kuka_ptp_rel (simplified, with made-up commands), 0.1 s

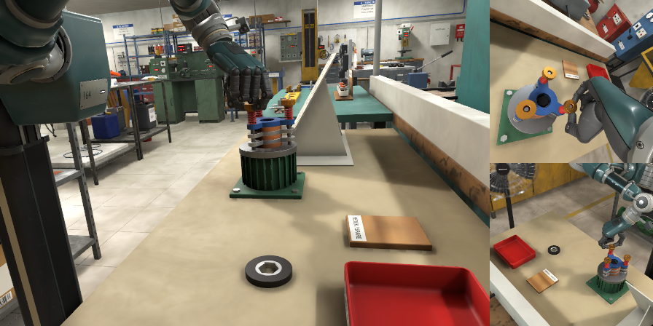R joints 115 35 -106 126 77 -101 128, 454 -95 166, 0 0 -100, 75 -66 0, 6, tips 13 32 106, 18 62 106, 6 44 63, -10 42 56, -22 42 51. Torso joints 611. Base. Camera 485 -771 264, -6 96 -28, 100 5 -7

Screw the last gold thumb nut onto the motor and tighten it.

PTP_REL {A1 0.02, A2 1.06, A3 0.05, A4 0.74, A5 -1.21, A6 1.38, A7 -2.91}
GRIP(0.0)
SET_thumb({thumb_x -3.2, thumb_y -11.3, thumb_z 9.0})
SET_index({index_x -2.9, index_y 10.2, index_z 10.7})
